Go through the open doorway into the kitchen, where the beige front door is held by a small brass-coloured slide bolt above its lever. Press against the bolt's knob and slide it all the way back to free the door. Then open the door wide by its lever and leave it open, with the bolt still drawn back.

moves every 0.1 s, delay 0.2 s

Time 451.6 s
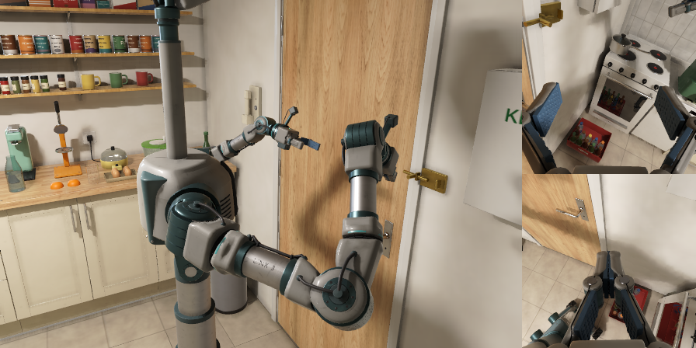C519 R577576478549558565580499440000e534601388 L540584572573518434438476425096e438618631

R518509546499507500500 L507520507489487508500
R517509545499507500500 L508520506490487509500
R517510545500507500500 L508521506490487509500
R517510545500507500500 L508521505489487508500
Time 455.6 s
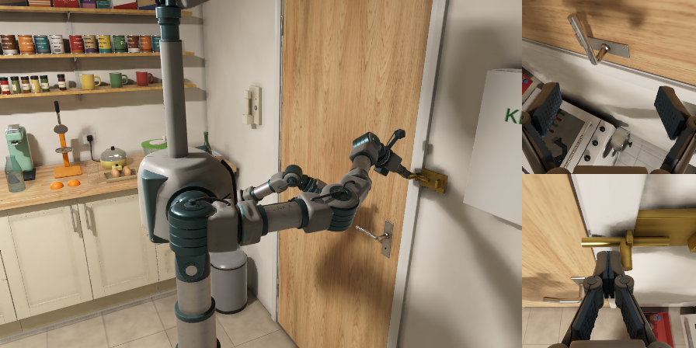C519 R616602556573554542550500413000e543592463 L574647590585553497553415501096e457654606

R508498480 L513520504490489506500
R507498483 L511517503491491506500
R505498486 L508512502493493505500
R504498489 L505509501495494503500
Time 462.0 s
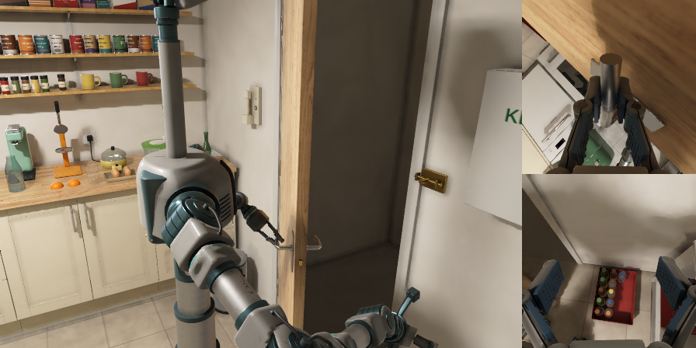C519 R596676454564559550562500421096e510619369 L513678576570559460568428514014e396638603

L502501492 B497501501
L503501492 B496501501
L503500492 B496501501
L504500492 B495501501
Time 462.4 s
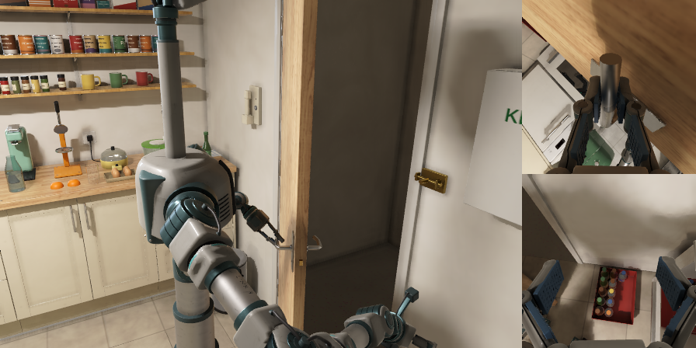C519 R596676454564559550562500421096e510619369 L513678576570559461568428514014e396639603

L505501492 B494501501
L505501492 B494501502
L506501492501503500500 B493501502
L507500492 B492501502
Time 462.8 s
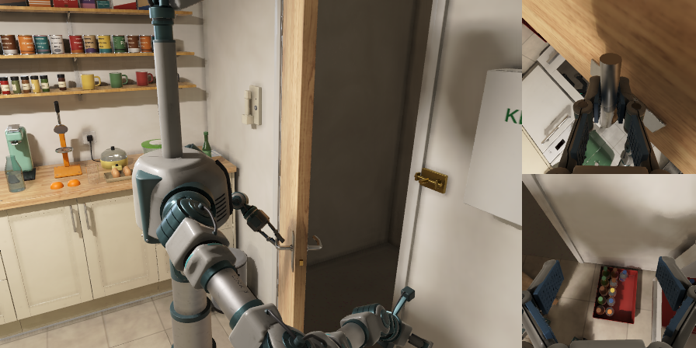C519 R593676454564559550562500422096e508619369 L513678576570559461568428514014e396641603

L508500492 B492502502
L508500491 B491502502
L509500491 B490502503
L510501491501503500500 B490502503
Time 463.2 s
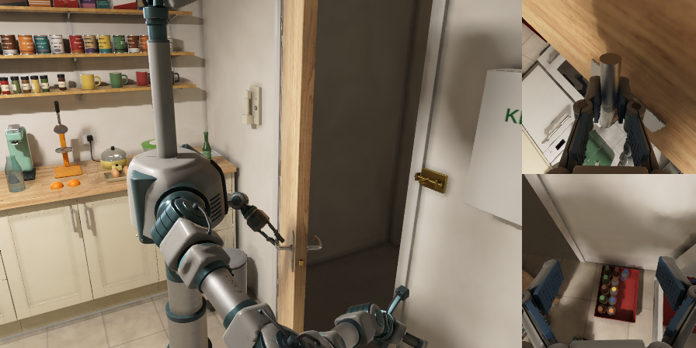C519 R590676455563559551563500422096e506619370 L513678576570559461568428513014e396643604

L510500491 B490502503
L511500492 B489502503
L512500492501503500500 B488502503
L513500491 B488502503
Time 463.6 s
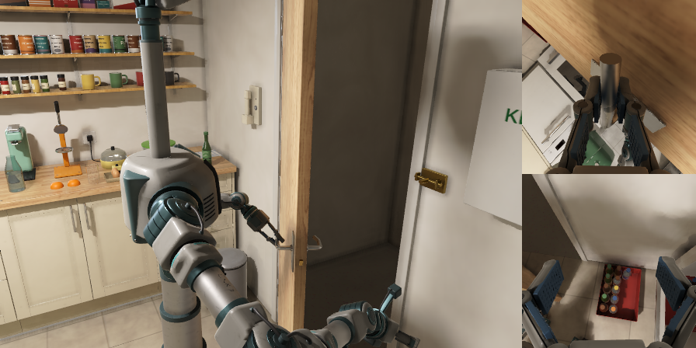C519 R586676457563559551563500423096e502619370 L513678576570560461568428513014e396646605

L513500491 B487502504
L513500491500503500500e518503505 B487502504
L513500491e518503505 B486503504
L514500491501503499500 B486503504
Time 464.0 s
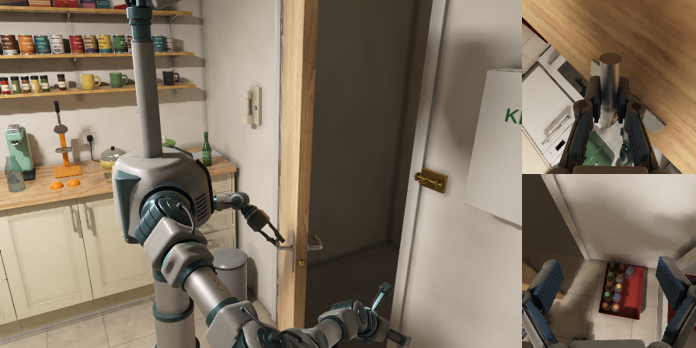C519 R581676459562559552564500423096e498619371 L514678575570560461569429514014e397649606

L515500491 B485503504
L515500492 B485502504
L516500492501503500500 B485503504
L516500491 B485503504
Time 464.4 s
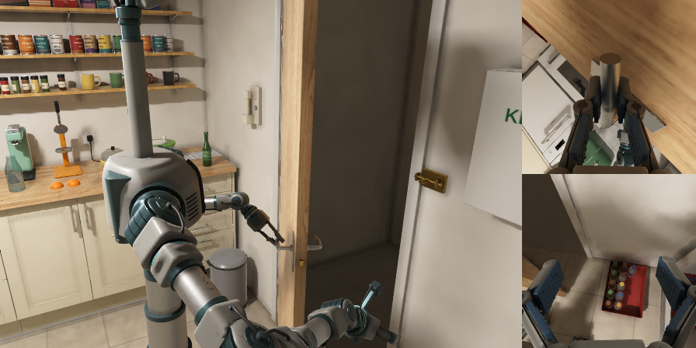C519 R575676460562559553565500424096e493619372 L514678575570560461569428514014e397651607

L517500491501503499500 B484503504
L517500492500503499500 B484503504
L517500491 B483503504
L518500491501503499500 B483503505
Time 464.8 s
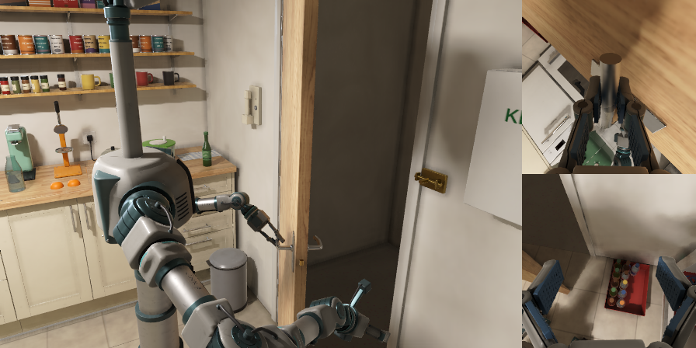C519 R569676462561559553566500425096e488619373 L514678575570560461569429514014e397654606

L518500491 B483503505
L517500492501503500500 B483503505
L518500492 B483503504
L518500492500503499500e522502499 B483503504
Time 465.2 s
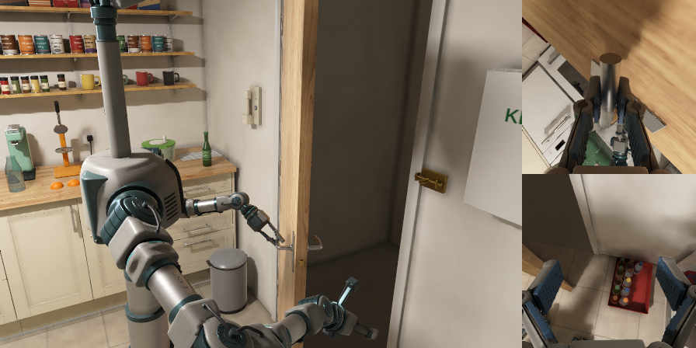C519 R561676464560559554567500426096e482619374 L514678575570560461569429514014e397657605

L519500491 B483503505
L519500491501503499500 B483503505
L518500492 B483503505
L518500492501503500500 B482503505
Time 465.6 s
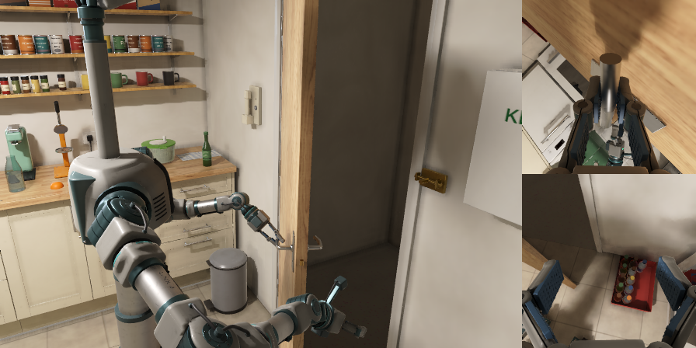C519 R555676466560559555568500427096e476619374 L514678575570560461569429514014e397658603

L519500492 B482503505
L518500492501503499500 B483503504
L518500492 B483503504
L519500492 B483503505
